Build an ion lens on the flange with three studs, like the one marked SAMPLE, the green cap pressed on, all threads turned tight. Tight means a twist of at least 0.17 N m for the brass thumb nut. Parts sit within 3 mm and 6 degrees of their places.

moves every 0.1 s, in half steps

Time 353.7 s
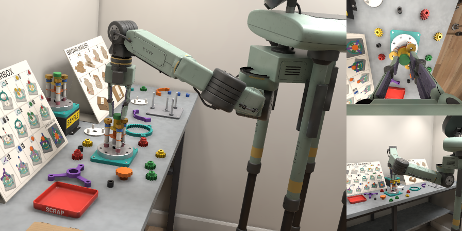C518 R468614588500600500600500492026e540576538

R500508500
R500508500
R500508500
hold
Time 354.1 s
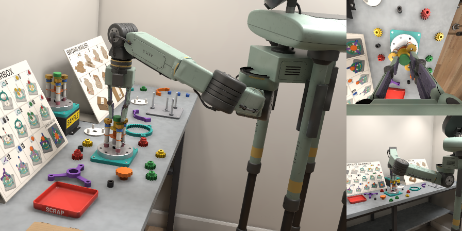C518 R468615588500600500600500492026e540577538

hold
R500506500
R500510500
R500514500
R500518500
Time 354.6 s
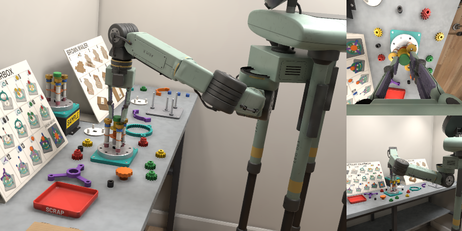C518 R468615588500600500600500492026e540577538

R500522500
R500524500
hold
hold
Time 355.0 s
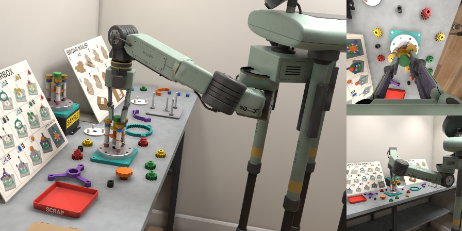C518 R468617588500600500600500492026e540577538

R500516498
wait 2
R500508500500500500510
R500500500500500500506
R500486500
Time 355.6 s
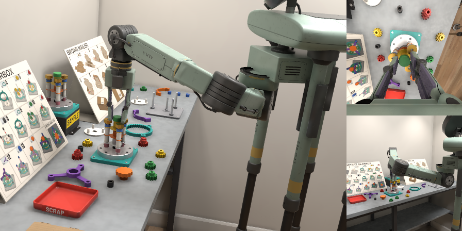C518 R468616588500600500600500492032e540577538

R500474500
R500476500
R500486500
hold
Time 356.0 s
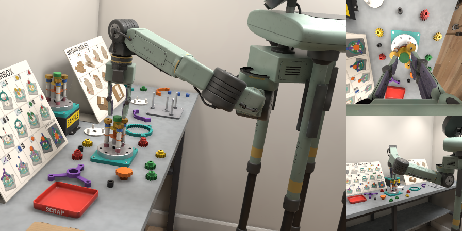C518 R468612588500600500600500492032e540575538

hold
R500500500500500500481
hold
hold
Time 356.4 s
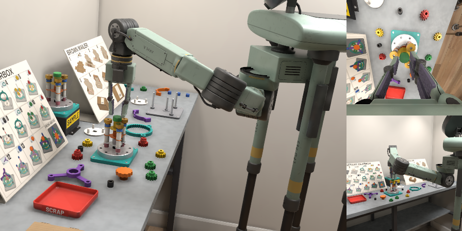C518 R468612588500600500600500492024e540575538

hold
hold
hold
R500502500
R500506500
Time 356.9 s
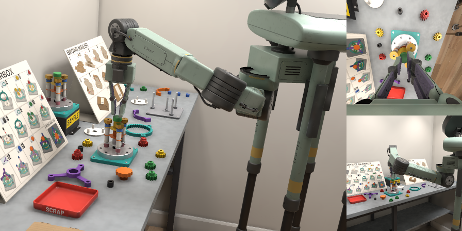C518 R468612588500600500600500492013e540575538

R500510500
R500512500
R500514500
R500516500
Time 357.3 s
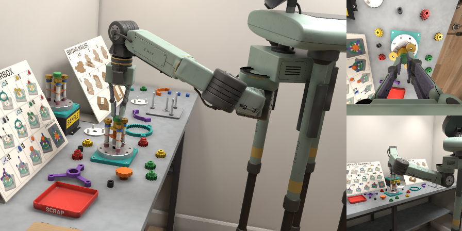C518 R468614588499600500600501492013e540576538

R500520500
R500526498
R500530498
hold
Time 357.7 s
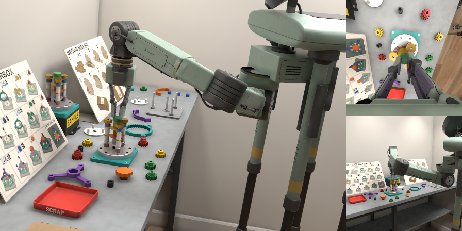C518 R469614588499600500600501492013e540576538

hold
R500512500
R500494500500500498540
R500480500500500498540
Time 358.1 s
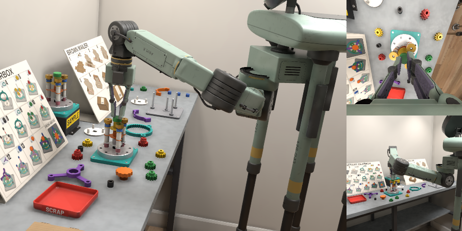C518 R468614588500600500600500492013e540576538

R500464500500500500540
R502446501500500500540
R504428501500500500536
R517418504
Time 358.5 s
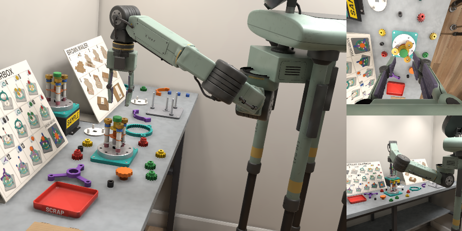C518 R469600588500600500600500492046e540570540

R535418508
R552436513
R558456513
R548474512
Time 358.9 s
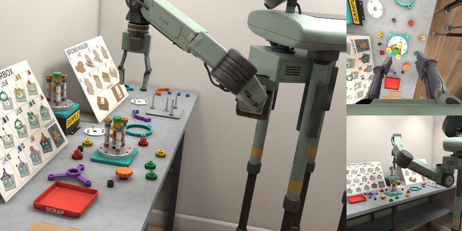C518 R480587591499600500600501492060e545563541

R532488507
R517496504
hold
hold
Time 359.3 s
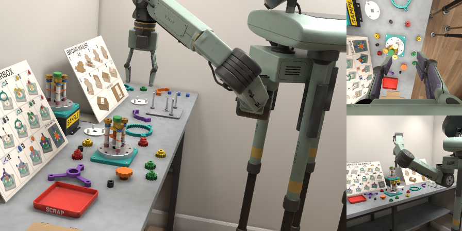C518 R483586591500600500600500492060e548563540

hold
hold
hold
hold
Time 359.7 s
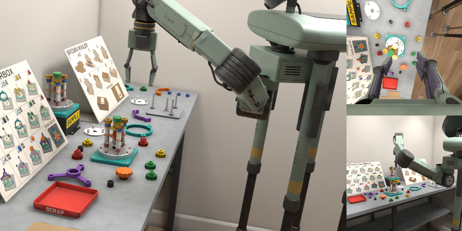C518 R483586592500600500600500492060e548563541

hold
hold
hold
hold
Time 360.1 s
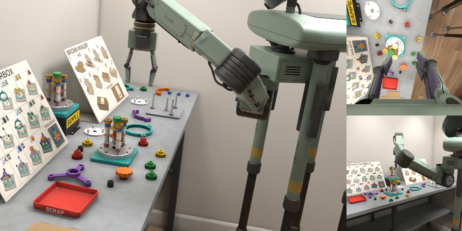C518 R483586592500600500600500492060e548563541

done
